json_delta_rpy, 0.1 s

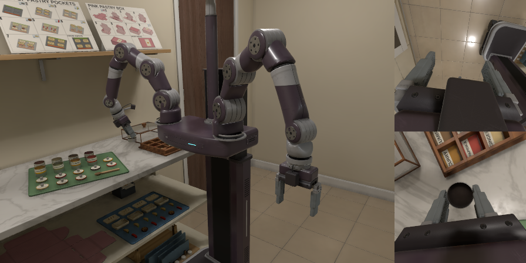R 90 -492 109, -41 8 -91, 19 98 0, 47. L 173 527 97, 0 0 -100, 0 -100 0, 94. Base. Camera 885 858 542, -67 -69 -27, -71 71 -4

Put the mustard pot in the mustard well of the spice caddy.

{"right": {"position": {"x": -20.6, "y": 8.0, "z": 0.2}, "rotation": {"roll": 0.4, "pitch": -0.1, "yaw": -3.3}, "grip": 0.39}, "left": {"position": {"x": -0.4, "y": -0.1, "z": 0.1}}}
